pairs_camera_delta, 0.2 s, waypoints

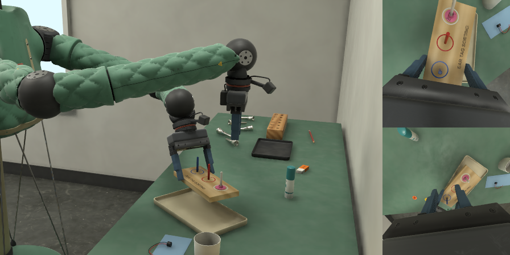R 121 14 1222, -2 96 28, -18 28 -94, 42. L 13 129 1280, 23 96 -17, -87 12 -47, 90. Camera 1391, 2 -96 -28

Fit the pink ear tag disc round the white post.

R: position x=+0 y=+0 z=+0 rotation rx=-0.1 ry=+0.0 rz=-0.1 | L: position x=-22 y=+24 z=-25 rotation rx=-0.2 ry=-6.7 rz=-2.2 grip=-28
